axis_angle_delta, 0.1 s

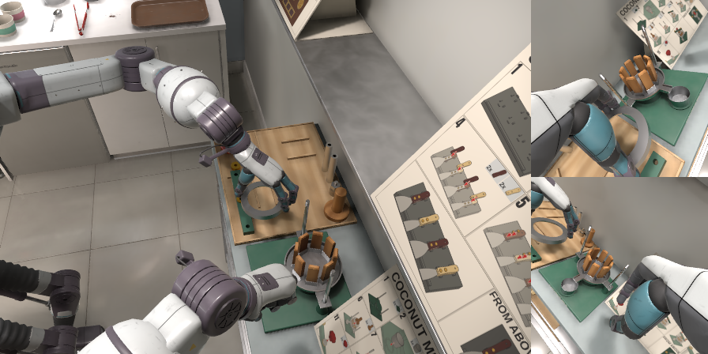R 723 -380 243, 0 0 -100, 94 34 0, 13, tips 21 34 153, 23 82 155, 9 54 93. L 791 -48 156, 1 0 -100, -86 51 -1, 114, tips 22 11 153, 30 -123 155, 6 -124 155. Base. Camera 633 -705 1027, 16 63 -76, 98 -22 2

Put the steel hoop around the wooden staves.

right position: 0.0 -0.1 -0.1; rotation: 0.08 0.78 -0.62 0.1; gripper: 1.3; thumb: 0.0 0.0 0.0; index: 0.0 0.1 0.0; middle: 0.0 0.0 0.0
left position: -1.7 -5.9 2.8; rotation: 0.00 0.00 1.00 3.0; gripper: 9.9; thumb: 0.0 -1.6 0.3; index: 0.0 0.9 0.2; middle: 0.0 0.7 0.1
base: 0.0 0.0 0.0
